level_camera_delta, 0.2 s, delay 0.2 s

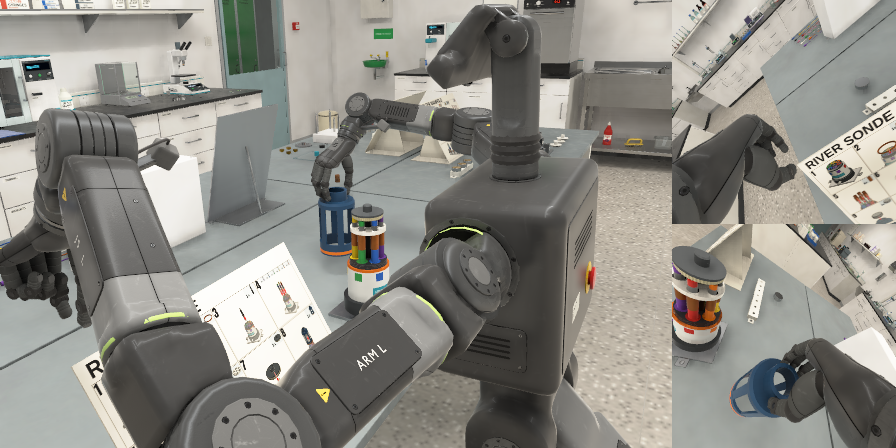R -12 409 1347, 1 100 0, -78 1 -63, 48, tips 15 16 124, 21 79 125, 4 79 125, -13 71 122, -28 73 109. L -305 295 547, 0 100 0, 85 -1 -52, 9, tips 15 -30 124, 15 -65 125, 6 -43 74, -10 -40 66, -22 -39 60. Base. Camera 626, -1 34 94, 100 3 0

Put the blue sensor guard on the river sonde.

R521411455500500500485t502528494i499482497m501488497r500500500l500501500 L501500499500500500500t500500500i500500500m500499500r500500500l500500500 B500500500
